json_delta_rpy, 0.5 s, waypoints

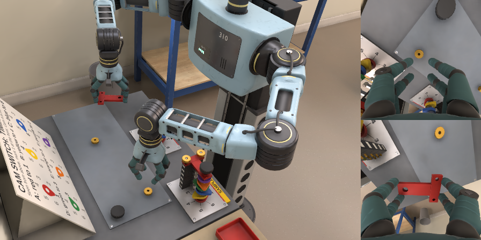R 388 -196 112, 1 0 -100, 86 -50 1, 81, tips 19 -51 131, 19 47 131, -19 45 131, -19 -44 131. L 452 143 79, -1 0 -100, 59 -80 0, 28, tips 19 22 131, 19 -22 132, -19 -23 132, -19 22 131. Camera 853 699 887, -50 -56 -65, -79 60 9

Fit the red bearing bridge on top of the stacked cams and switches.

{"right": {"position": {"x": -51.8, "y": 108.4, "z": 59.4}, "rotation": {"roll": 0.0, "pitch": 0.3, "yaw": -39.8}, "grip": 0.60, "thumb": {"thumb_x": -0.4, "thumb_y": 7.9, "thumb_z": 0.4}, "index": {"index_x": 0.0, "index_y": -7.5, "index_z": 1.0}, "middle": {"middle_x": 0.0, "middle_y": -6.9, "middle_z": 0.7}, "ring": {"ring_x": 0.0, "ring_y": 2.1, "ring_z": 0.0}}, "left": {"position": {"x": 9.3, "y": 13.6, "z": -24.2}, "rotation": {"roll": 0.3, "pitch": -0.7, "yaw": 7.0}, "grip": 0.26, "thumb": {"thumb_x": 0.0, "thumb_y": -0.2, "thumb_z": 0.0}, "index": {"index_x": 0.0, "index_y": -0.1, "index_z": -0.1}, "middle": {"middle_x": 0.0, "middle_y": 0.0, "middle_z": -0.1}, "ring": {"ring_x": 0.0, "ring_y": -0.2, "ring_z": -0.1}}}
